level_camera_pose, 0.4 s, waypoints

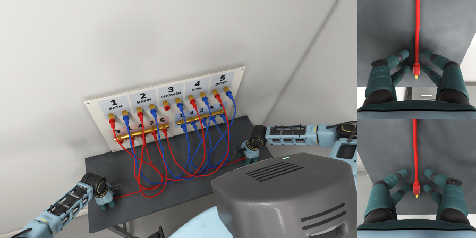R 340 956 440, 0 100 0, -29 0 96, 29, tips 19 -22 131, 19 23 131, -19 23 131, -19 -22 131. L -299 955 239, 0 100 0, 30 0 -95, 28, tips 19 22 131, 19 -22 131, -19 -23 131, -19 22 131. Base. Camera 970, 1 82 58, 100 -1 0
R585739360500600500471500596029t500500500i500500500m500500500r500500500 L425739310500600500530500405028t500500500i500500500m500500500r500500500 B500500500

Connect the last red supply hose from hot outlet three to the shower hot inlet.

R585740360500600500471500596000t500523490i500466484m500465483r500534483 L425740310500600500530500405019t500496500i500505500m500505500r500496500
